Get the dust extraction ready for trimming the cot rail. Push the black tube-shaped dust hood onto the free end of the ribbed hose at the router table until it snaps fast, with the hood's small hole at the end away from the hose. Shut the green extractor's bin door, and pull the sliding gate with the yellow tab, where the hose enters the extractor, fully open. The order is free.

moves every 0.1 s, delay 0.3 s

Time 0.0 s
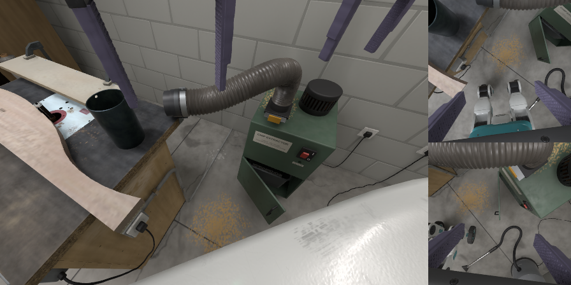C551 R578539349500600500595500531128e531474290 L485535303500600500595500531128e425477259

hold
L498502501501500501500
L495504502503499502500
L491508504506498503500
L487511506509497505500
L484514508511496506500
L480517510513496507500
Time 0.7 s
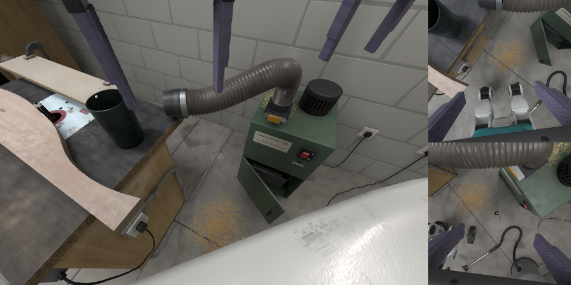C551 R578539349500600500595500531128e531474290 L483536304498600503595501532128e424476258

L477518511515495509500
L477519510515495509500e500490487
L477519510515495509500
L476519511516495509500
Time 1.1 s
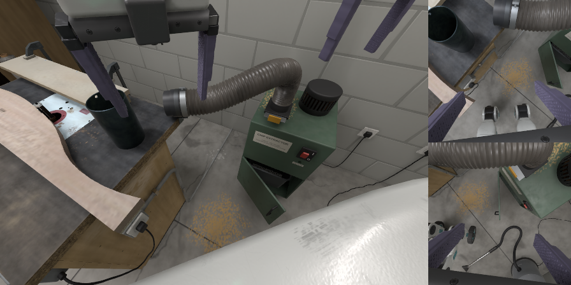C551 R578539349500600500595500531128e531474290 L474544308485596524592504540128e420473253

L476519511516495509500
L476518510516494509500
L477517509515494509500
L477517509515495509500
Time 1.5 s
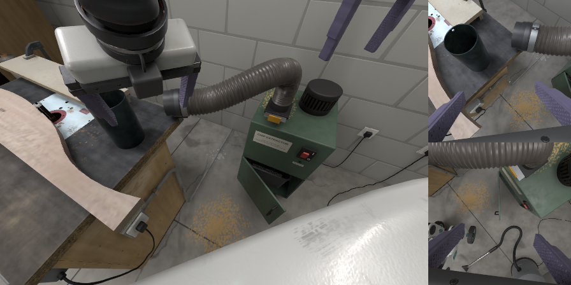C551 R578539349500600500595500531128e531474290 L465552313472586542588506547128e421470249

L477518509516495510500
L477518509516494510500
L477517509515494509500
L477516508515495508500e522517523
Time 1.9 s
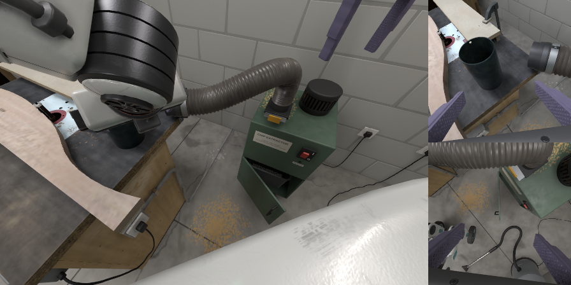C551 R578539349500600500595500531128e531474290 L454559317457569558583506556128e428468250

L480514507514496508500e511524527
L484511506512496507500e505527527
L488509504509497505500e501523521
L491506503506498503500e500517514
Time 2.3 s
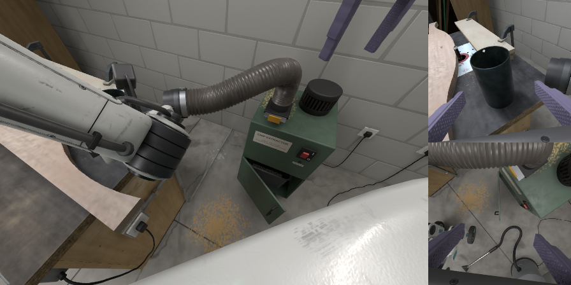C551 R578539349500600500595500531128e531474290 L444567321443547567577503563128e440473258

L494504501503499502500e500510508
Le500505503
hold
L500500500500500500500
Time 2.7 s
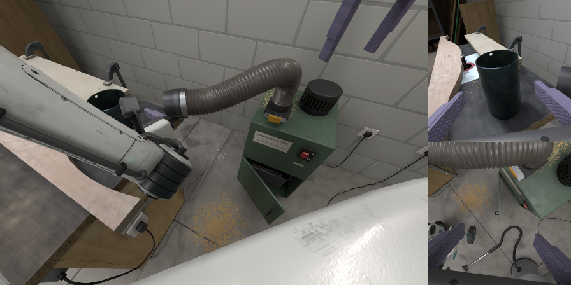C551 R578539349500600500595500531128e531474290 L439571323438535570575500566128e441484268

hold
L496502505e494504503
L490506512e483511507
L482510521e470520510
L476512528e459528510
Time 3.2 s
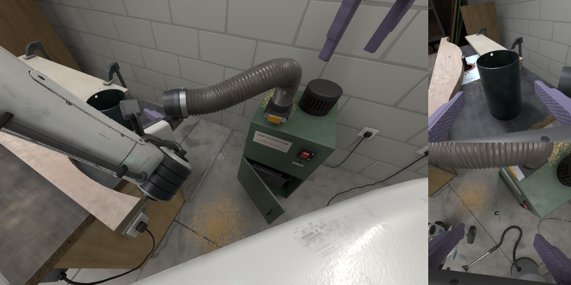C551 R578539349500600500595500531128e531474290 L438571323438534570575500566128e440485268

L475512529e458529507
L477512526e464529504
L483509521e473523502
L489506514e483515501
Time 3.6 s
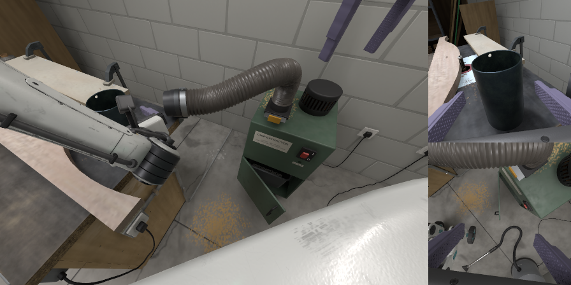C551 R578539349500600500595500531128e531474290 L431575331437534570575500567128e429492272

L494503507e492508500
hold
L500500501
L500499500500500500460
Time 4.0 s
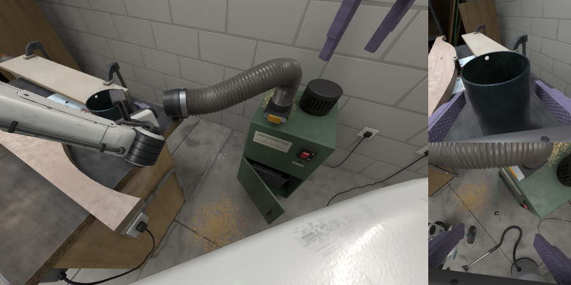C551 R578539349500600500595500531128e531474290 L423579340437534570575500567128e417502273

L500500500500500500460
L500500500500500500460
hold
L500500500500500500466
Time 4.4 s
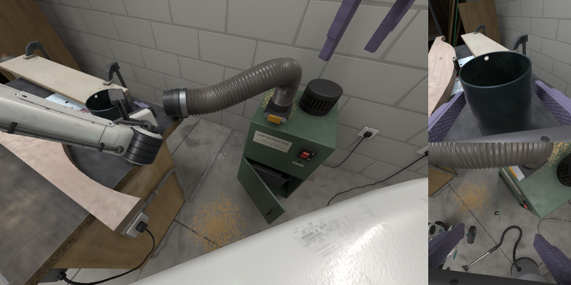C551 R578539349500600500595500531128e531474290 L423579341437534570575500566128e416503273

hold
hold
hold
L501495500500499497500
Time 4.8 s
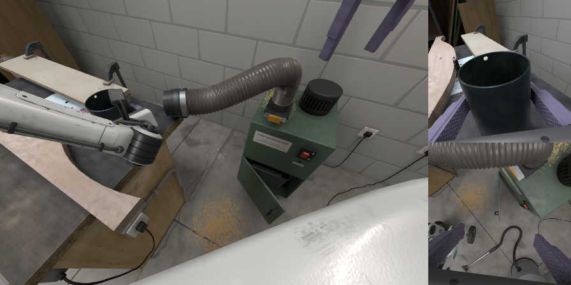C551 R578539349500600500595500531128e531474290 L423579341437534570575500566100e416503273

L501489500499498494500e486497493
L500483499498497491500e477496488
L500480499497497489500e478492485
L500480501496496486500e480488483
L501483503496495484500
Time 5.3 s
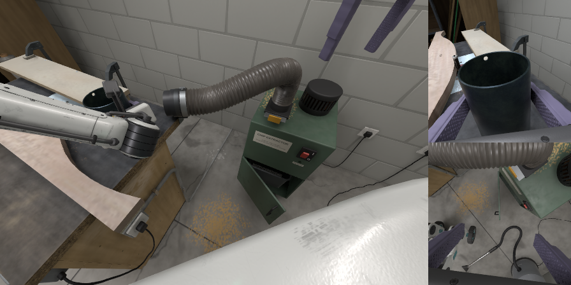C551 R578539349500600500595500531128e531474290 L423575341439541568573495569100e410502270

L500490504496495483500
L500498506496495482500
L500504507496495482500
L500507507496495483500
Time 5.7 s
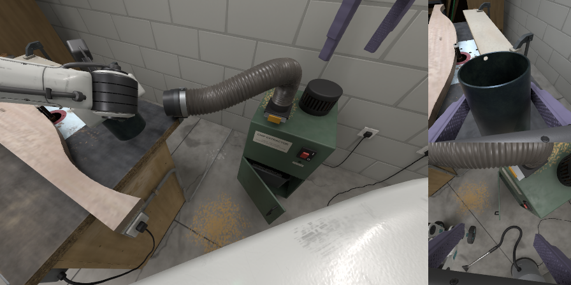C551 R578539349500600500595500531128e531474290 L423568342445557561566485573100e404498264

L500507507495495483500
L500507508495495483500e491507496
L500507508496495482500e491509497
L500507507496495482500e491510497
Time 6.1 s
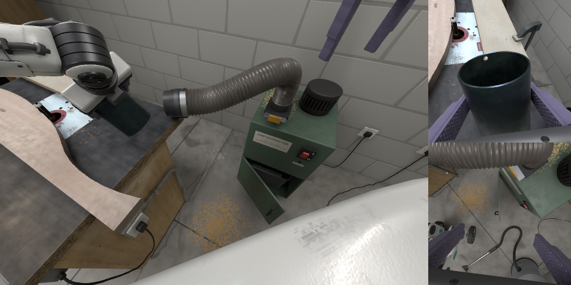C551 R578539349500600500595500531128e531474290 L423570345458574553554474580100e398501261

L500506508496495483500
L501506508496495483500
L501506508496494483500
L501506508496495483500
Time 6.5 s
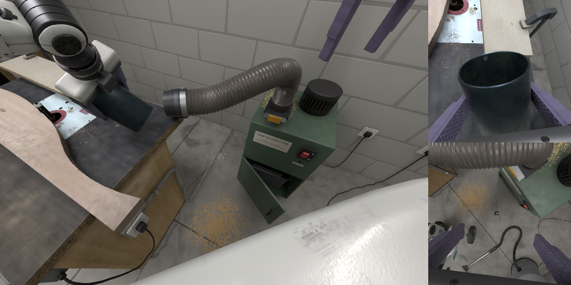C551 R578539349500600500595500531128e531474290 L423574349479588543538467587100e393506260

L502507508496495483500
L503509510496495483500
L503512512496495484500
L504515513497495485500
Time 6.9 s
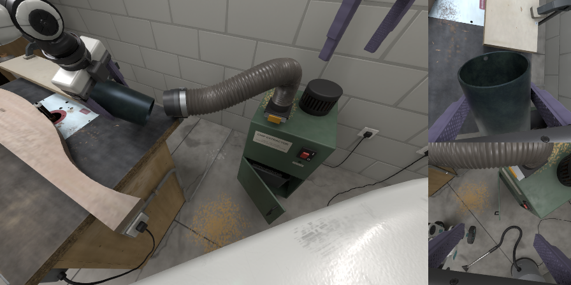C551 R578539349500600500595500531128e531474290 L424576352497593536523465591100e391511260

L505519515497496486500
L505520516497496486500
L505519514497496488500
L504516512498497490500
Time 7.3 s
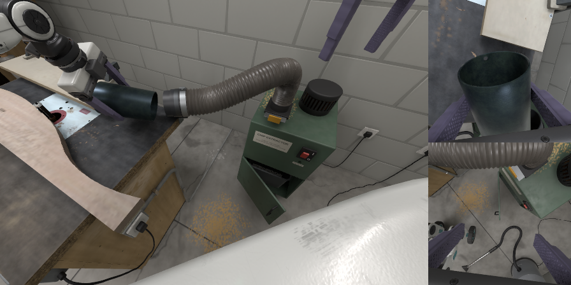C551 R578539349500600500595500531128e531474290 L425582357518593531508467594100e392519263

L503511510499498493500
L502508507499498495500
hold
hold
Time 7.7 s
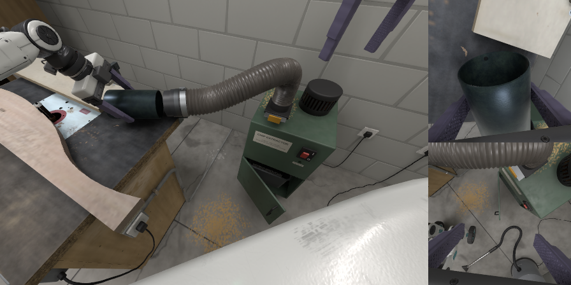C551 R578539349500600500595500531128e531474290 L427590363533590528498471596100e398528269

L500499500500500500500
hold
hold
L502502503
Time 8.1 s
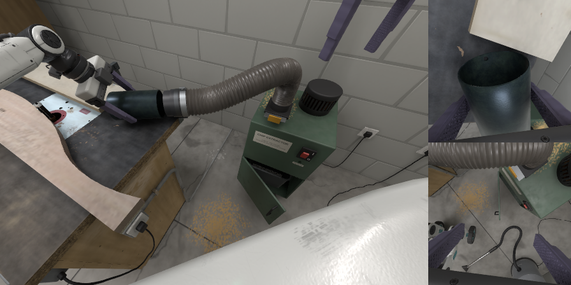C551 R578539349500600500595500531128e531474290 L428592364535589528495472596100e401531270

L504504506
L506505508
L506505507
L506503504
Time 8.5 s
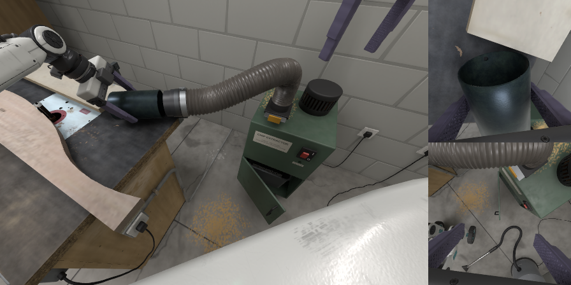C551 R578539349500600500595500531128e531474290 L428593365536589527495472596100e402531271

L507501502
L510499501500500499500
L512499500
L513499500
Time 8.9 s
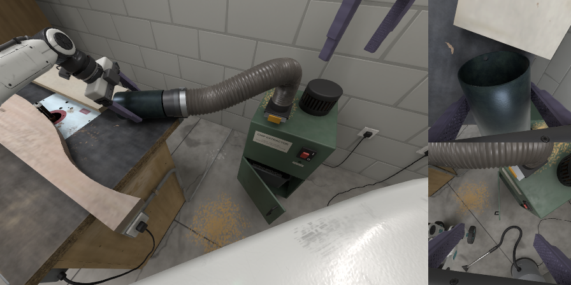C551 R578539349500600500595500531128e531474290 L431594368535589528495472596100e407532274

L514499501500500499500
L514499501500501498500
L516499501500501497500e503497500
L522499501501502496500e503498502
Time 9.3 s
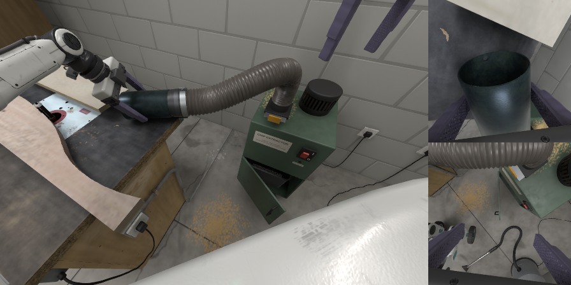C551 R578539349500600500595500531128e531474290 L436594368536589527495472596100e408532274

L527498501e504502503
L532498501501502495500
L535498502501503494500
L536498502
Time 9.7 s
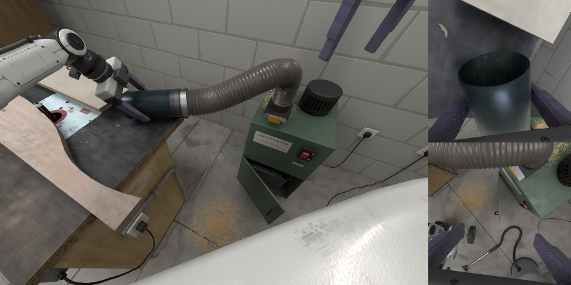C551 R578538349500600500595500531128e532474291 L438594368536589528494472596100e409531275

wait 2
L530499502501503495500
L524499502500502496500
L515499501500502498500
L506500501500501499500
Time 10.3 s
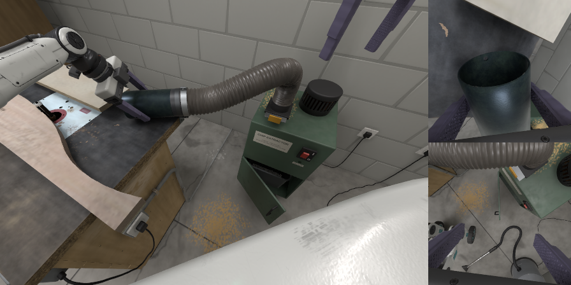C551 R579538349501600500595499531128e532474290 L438594368536589528494472596100e409531275

L499500501500501500500
L494500501500501501500
L493500501
hold
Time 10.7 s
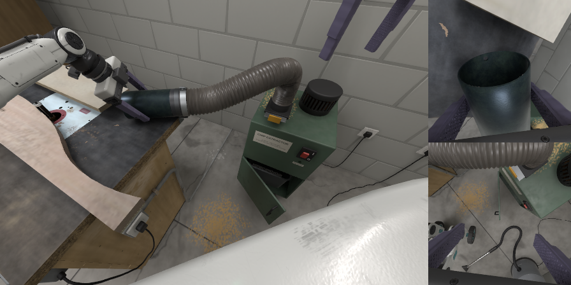C551 R578538349500600500595500531128e531474290 L437594368536589528494473596100e408531274

hold
L499500500500500500500
hold
hold
hold
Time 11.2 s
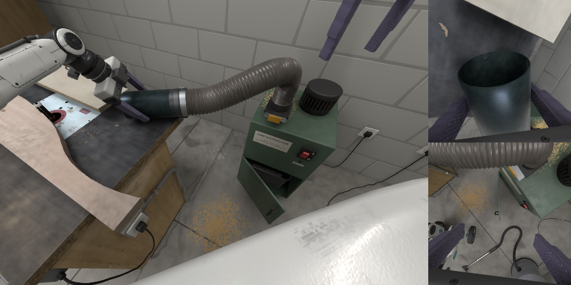C551 R578538349500600500595500531128e531474290 L437594368536589528494473596100e408532274

L500500500
hold
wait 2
L500500500500500500512
hold
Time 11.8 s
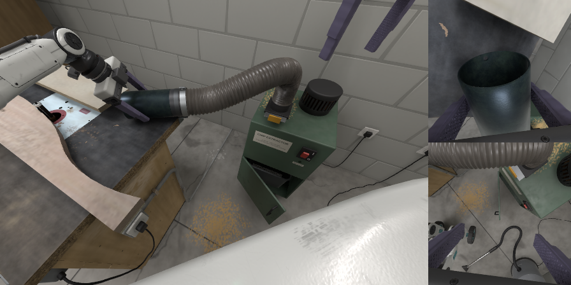C551 R578538349500600500595500531128e531474290 L437594368537589528494473596100e408532274

hold
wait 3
L499499500
L495496499500500501500
L491492498500500502505
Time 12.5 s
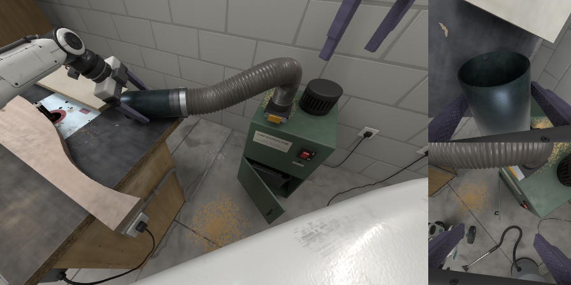C551 R578538349500600500595500531128e531474290 L437594368536589528494473596112e408532274

L489485495
L490477492500501500511
L489468487
L489462483500500500505
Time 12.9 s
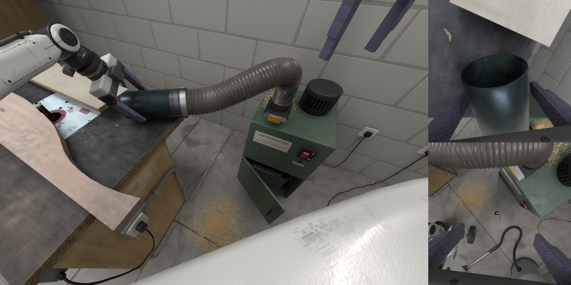C551 R578538349500600500595500531128e531474290 L434590367535590528495472596112e405529273

L489459478
L490457473e476476478
L492456470
L494456468
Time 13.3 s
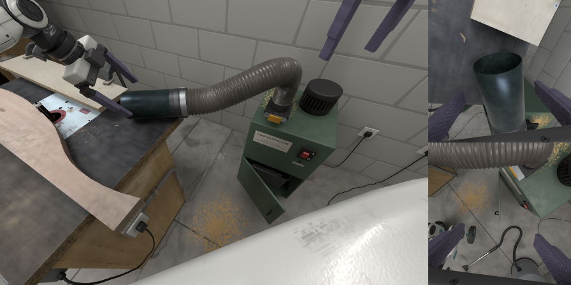C551 R578538349500600500595500531128e531474290 L430576361535590528495472596128e399524269

L495457467
L495457467
L495457467e488481477
L495456467e490482477
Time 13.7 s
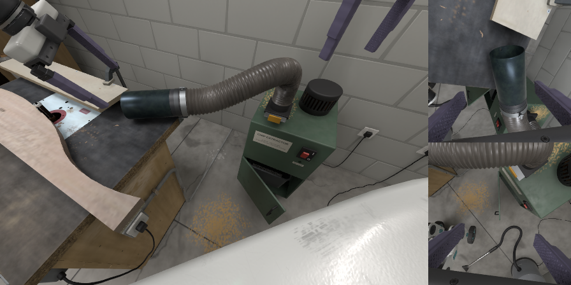C551 R578538349500600500595500531128e531474290 L426557347535589528495472596128e388514258

L495457467e493483481
L495460469e495484482
L495465473
L496471478
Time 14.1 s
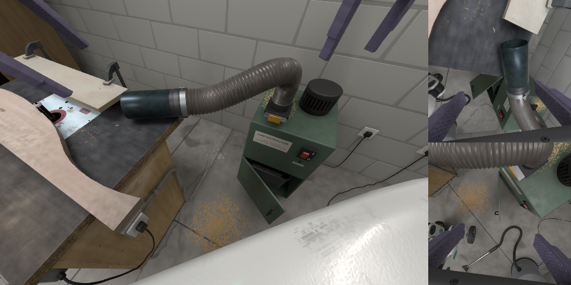C551 R578538349500600500595500531128e531474290 L423535331535589528495472596128e381505245

L498479484
L499486490
L499493495
hold
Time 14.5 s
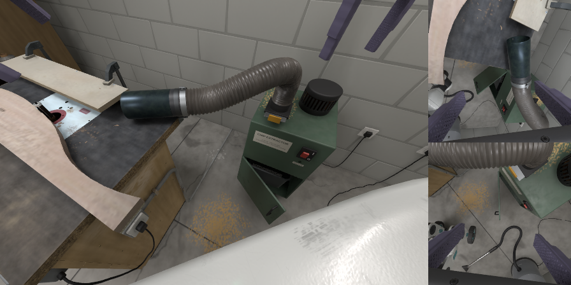C551 R578538349500600500595500531128e531474290 L422523321535589528495472596128e380501241

hold
hold
hold
R500503500 L500503500
R500508500e500508500 L500508500e500507499
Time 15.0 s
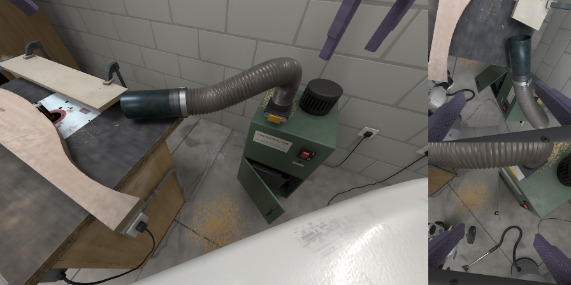C551 R578538349500600500595500531128e531474290 L421520319535590527495472596128e380499239

R500513500e500515500 L500513500e500514499
R500517500e500519500 L500517501e500518500
R500521500e500520500 L500521501e499520500
R500526500e499521501 L500526500e498523499
R500524500e499520501 L500524500e498522499
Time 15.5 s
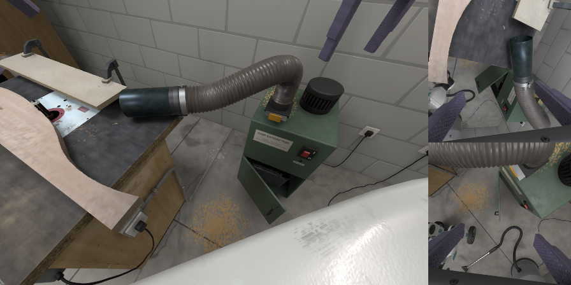C551 R578539349500600500595500531128e531476290 L421520319535590527495472596128e380500239

R500520500e500519500 L500520500e499520499
R500519500e500519500 L500519500e500519500
R500518500e500519500 L500518500e500519500
R500518500e500519500 L500517500e500518500
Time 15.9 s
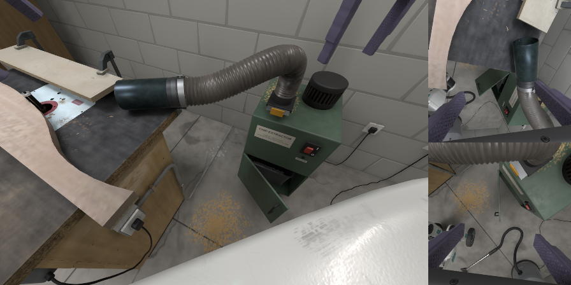C551 R578540349500600500595500531128e531475291 L421522319535590527495472596128e380500239

R500519500e500519500 L500519500e500519500
R500519500e500519500 L500519500e500519500
R500518500e501519500 L500519500e500519500
R500519500e500520500 L500519500e500520499
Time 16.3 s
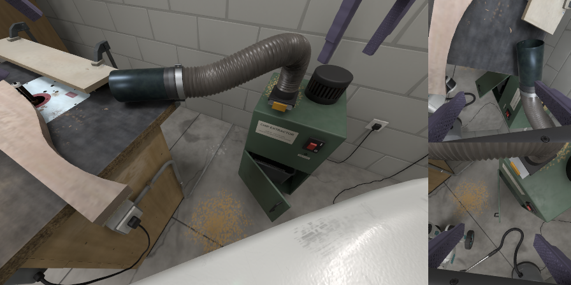C551 R578540349500600500595500531128e531475291 L421522319535590528495472596128e380500239

R500519500e500520500 L500519500e500520500
R500520500e500520500 L500519500e500520500
R500520500e500520500 L500520500e500520499
R500520500e500520500 L500520500e500520499
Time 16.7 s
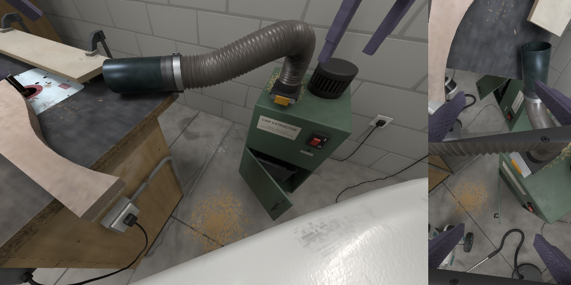C551 R578540349500600500595500531128e531475291 L421522319535590527495472596128e380500239

R500519500e501519500 L500519500e500520500
R500519500e500519500 L500519500e500520500
R500519500e500519500 L500520500e500519500
R500519500e500519500 L500520500e500519499
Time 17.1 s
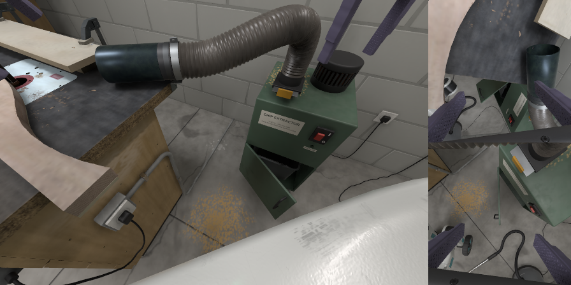C551 R578540349500600500595500531128e531476290 L421522319535590528495472596128e380501239

R500519500e500519500 L500518500e500519500
R500517500e501519500 L500517500e500518500
R500514500e502518499 L500514500e502517501
R500509500e502513499 L500509500e502512501
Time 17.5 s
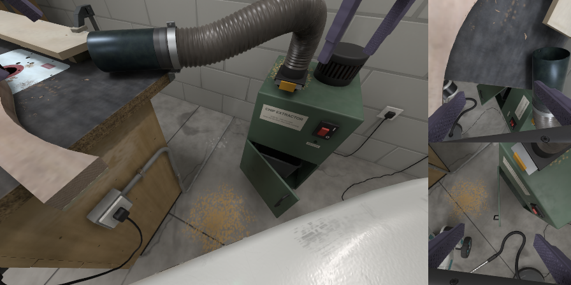C551 R578540349500600500595500531128e531476291 L421522319535590527495472596128e380501239

R500504500
hold
hold
hold
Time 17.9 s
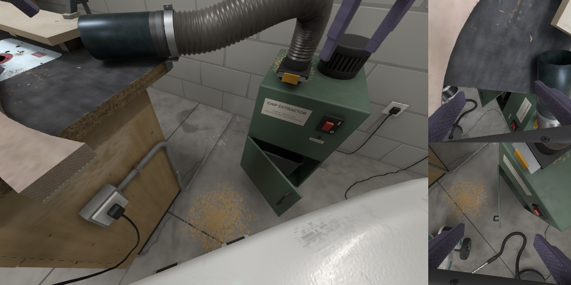C551 R578538349500600500595500531128e531474290 L421520319535590527495472596128e380499239

L500501500
R500500500500500500497
R500502502501499501500
R500504506503497502490
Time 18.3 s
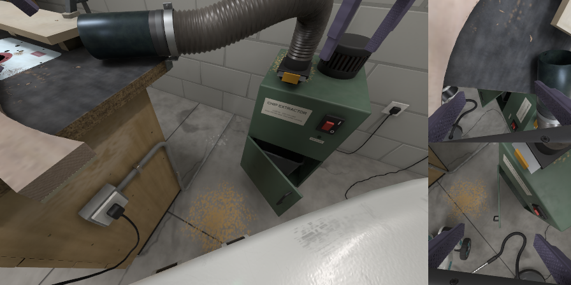C551 R578539349500600500595500531128e531474290 L421520319535590527495472596128e380499239

R501507509505496504500
R501509512506495505490
R502512516508493507500
R501514520510491508488
R502515521511490509500
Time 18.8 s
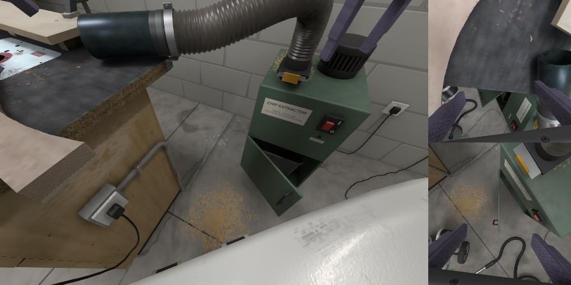C551 R578540351497600504594502535118e533474290 L421520319535590527495472596128e380499239

R501515522511489510488
R502515523512489510500
R502515523512489510488e535500505
R501515523512489510500
